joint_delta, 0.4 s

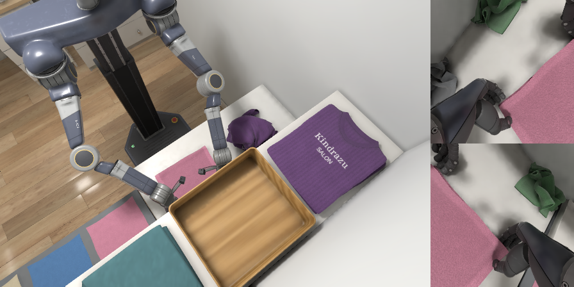R joints 14 61 -101 36 76 -49 20, 574 -137 31, -42 -7 -91, 89 16 -42, 39, tips 15 20 125, 21 74 125, 4 74 125, -12 74 122, -28 76 109. L joints 5 57 -77 25 61 -54 13, 593 113 31, -41 8 -91, -89 16 42, 40, tips 15 -20 124, 21 -75 125, 4 -75 125, -13 -75 122, -28 -77 109. Torso joints 691. Base. Camera 848 -98 1286, -30 22 -93, 59 81 0

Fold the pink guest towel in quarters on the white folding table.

R528526472557490507531513t500492500i500508500m500507500r500508500l500507500 L542507478571482491536510t500505500i500495500m500495500r500495500l500495500
